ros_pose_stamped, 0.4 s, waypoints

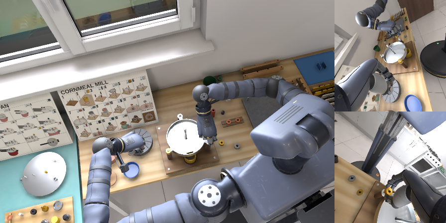R 353 35 151, 0 0 -100, -96 29 0, 17, tips 15 30 124, 24 62 125, 6 62 125, -10 43 56, -22 42 51. L 417 341 212, 0 0 -100, -18 98 0, 0, tips 13 -44 120, 19 -49 125, 5 -48 124, -10 -43 56, -22 -41 51. Base. Camera -47 341 1307, 46 -15 -88, -46 -88 -9
right_pose: {position: {x: 0.3527, y: 0.0348, z: 0.1508}, orientation: {x: 0.597, y: -0.802, z: 0.000, w: 0.001}}
right_gripper: {position: 0.0167}
right_thumb: {thumb_x: 0.0148, thumb_y: 0.0303, thumb_z: 0.1237}
right_index: {index_x: 0.0242, index_y: 0.0617, index_z: 0.1251}
right_middle: {middle_x: 0.0059, middle_y: 0.0623, middle_z: 0.1252}
right_ring: {ring_x: -0.0098, ring_y: 0.0435, ring_z: 0.0557}
right_little: {little_x: -0.0217, little_y: 0.0417, little_z: 0.0509}
left_pose: {position: {x: 0.4169, y: 0.3411, z: 0.2117}, orientation: {x: 0.088, y: -0.996, z: 0.000, w: 0.000}}
left_gripper: {position: 0.0000}
left_thumb: {thumb_x: 0.0127, thumb_y: -0.0438, thumb_z: 0.1197}
left_index: {index_x: 0.0189, index_y: -0.0488, index_z: 0.1247}
left_middle: {middle_x: 0.0055, middle_y: -0.0482, middle_z: 0.1242}
left_ring: {ring_x: -0.0100, ring_y: -0.0428, ring_z: 0.0563}
left_little: {little_x: -0.0218, little_y: -0.0415, little_z: 0.0513}
base: {forward: 0.0000, left: 0.0000, turn_left: 0.000}

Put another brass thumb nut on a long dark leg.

right_pose: {position: {x: 0.3487, y: 0.0426, z: 0.1486}, orientation: {x: 0.609, y: -0.793, z: -0.003, w: 0.000}}
right_gripper: {position: 0.0021}
right_thumb: {thumb_x: 0.0158, thumb_y: 0.0430, thumb_z: 0.1198}
right_index: {index_x: 0.0229, index_y: 0.0555, index_z: 0.1233}
right_middle: {middle_x: 0.0058, middle_y: 0.0562, middle_z: 0.1231}
right_ring: {ring_x: -0.0099, ring_y: 0.0437, ring_z: 0.0555}
right_little: {little_x: -0.0213, little_y: 0.0412, little_z: 0.0517}
left_pose: {position: {x: 0.4168, y: 0.3401, z: 0.2119}, orientation: {x: 0.088, y: -0.996, z: 0.000, w: 0.000}}
left_gripper: {position: 0.0010}
left_thumb: {thumb_x: 0.0145, thumb_y: -0.0351, thumb_z: 0.1210}
left_index: {index_x: 0.0253, index_y: -0.0512, index_z: 0.1262}
left_middle: {middle_x: 0.0043, middle_y: -0.0512, middle_z: 0.1258}
left_ring: {ring_x: -0.0099, ring_y: -0.0431, ring_z: 0.0564}
left_little: {little_x: -0.0221, little_y: -0.0420, little_z: 0.0513}
base: {forward: 0.0002, left: 0.0000, turn_left: -0.001}
